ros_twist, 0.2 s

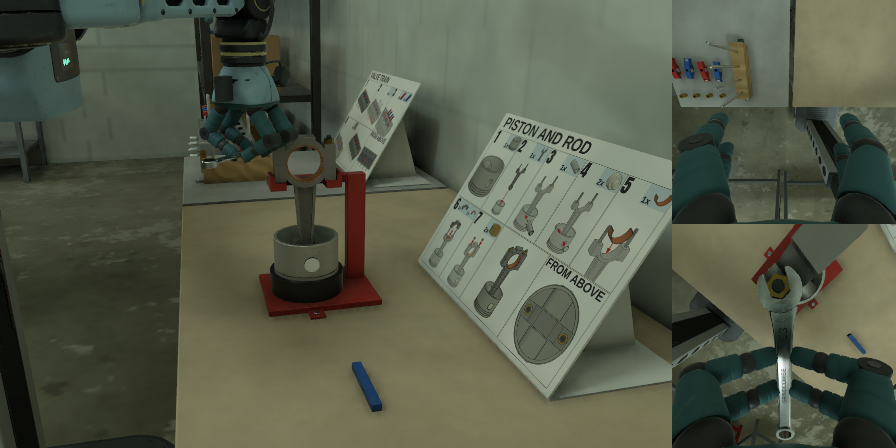R 387 -279 228, 0 0 -100, 72 -69 0, 7, tips 19 -12 108, 19 12 108, -19 11 108, -19 -11 108. L 377 345 422, 0 0 -100, 0 -100 0, 112, tips 19 66 131, 19 -66 131, -19 -66 131, -19 66 131. Base. Camera 328 -1081 416, 21 92 -33, 98 -22 0

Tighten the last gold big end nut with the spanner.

right_twist: {linear: {x: -0.031, y: 0.033, z: -0.002}, angular: {x: 0.00, y: 0.00, z: -0.63}}
right_gripper: {position: 0.000}
right_thumb: {thumb_x: 0.000, thumb_y: 0.000, thumb_z: 0.000}
right_index: {index_x: 0.000, index_y: 0.000, index_z: 0.000}
right_middle: {middle_x: 0.000, middle_y: 0.000, middle_z: 0.000}
right_ring: {ring_x: 0.000, ring_y: 0.000, ring_z: 0.000}
left_twist: {linear: {x: 0.000, y: 0.000, z: 0.000}, angular: {x: 0.00, y: 0.00, z: 0.00}}
left_gripper: {position: 0.112}
left_thumb: {thumb_x: 0.000, thumb_y: 0.000, thumb_z: 0.000}
left_index: {index_x: 0.000, index_y: 0.000, index_z: 0.000}
left_middle: {middle_x: 0.000, middle_y: 0.000, middle_z: 0.000}
left_ring: {ring_x: 0.000, ring_y: 0.000, ring_z: 0.000}
cmd_vel: {linear: {x: 0.000, y: 0.000}, angular: {z: 0.00}}
